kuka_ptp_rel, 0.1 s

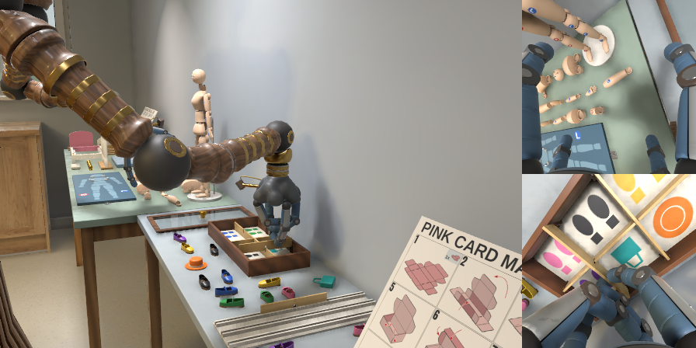R joints 31 45 -74 82 43 -96 37, 707 -122 53, -1 -1 -100, 100 8 -1, 0, tips 0 34 114, 9 0 177, 0 -8 139, -9 0 177. L joints 107 69 -129 144 8 -81 165, 447 467 180, 52 35 -78, 45 -89 -10, 195, tips 0 110 179, 110 0 179, 0 -110 179, -110 0 179. Torso joints 460. Base. Camera 279 -1301 500, 30 93 -21, 95 -31 0

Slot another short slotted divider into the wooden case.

R: PTP_REL {A1 0.06, A2 0.00, A3 0.00, A4 -0.07, A5 0.00, A6 0.05, A7 -0.10}
